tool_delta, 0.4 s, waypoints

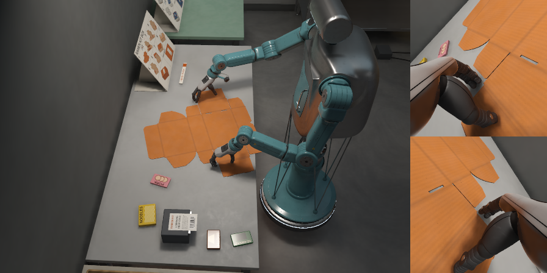R -23 1466 1554, 8 100 4, -92 9 -37, 96, tips 15 -12 123, 21 106 124, 4 108 125. L 61 1467 1102, 9 100 1, 99 -9 8, 65, tips 15 -7 125, 21 -88 126, 4 -86 125. Base. Camera 1485, -1 76 65, 100 2 0

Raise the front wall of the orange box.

R510435509501498477500t500500500i500500500m500497501 L496510505499497529499t500500499i501503500m500500500 B500500500
